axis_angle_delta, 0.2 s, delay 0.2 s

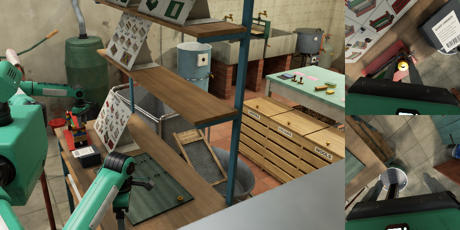R 507 -278 1187, 0 0 -100, 0 -100 0, 110. L 165 712 1028, 0 -1 -100, -45 -89 1, 35. Base. Camera 621 -1097 1957, 5 90 -44, 100 -5 0

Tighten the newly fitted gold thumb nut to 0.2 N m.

right position: -0.1 0.0 -0.1
left position: 0.0 0.0 -0.1; rotation: 0.00 0.01 1.00 50.9
